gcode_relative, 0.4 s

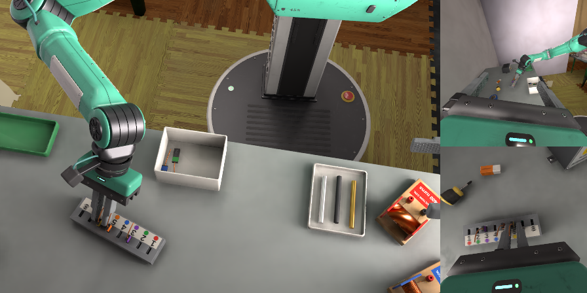R 588 -425 36, 51 -22 -83, -40 -92 0, 13. L 581 80 323, -3 -100 -7, -93 5 -36, 110. Camera 839 -181 903, -43 -3 -90, -8 100 0

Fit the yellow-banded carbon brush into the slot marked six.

T1 G91 G1 X0.6 Y-0.2 Z13.8 A0.0 B0.0 C0.0 S10.9
